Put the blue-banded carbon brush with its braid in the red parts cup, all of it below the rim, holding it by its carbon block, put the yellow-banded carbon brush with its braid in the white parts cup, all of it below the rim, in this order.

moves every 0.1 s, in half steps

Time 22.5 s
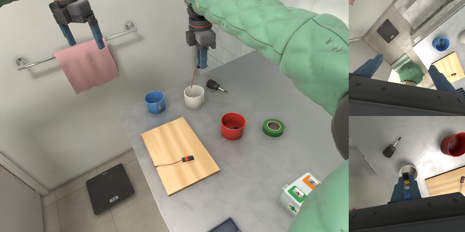C545 R510596407500600500526500404012e551545286 L419569411500600500592500460110e308534354

hold
hold
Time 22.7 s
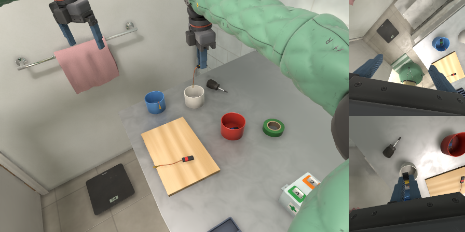C545 R510596407500600500526500404012e551545286 L419569411500600500592500460110e308534354

hold
hold
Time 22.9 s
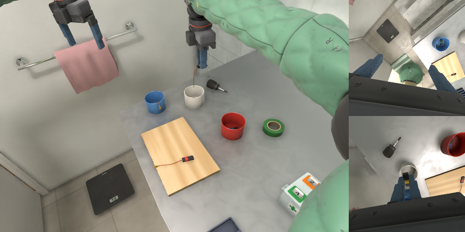C545 R510596407500600500526500404012e551545286 L419569411500600500592500460110e308534354

hold
hold
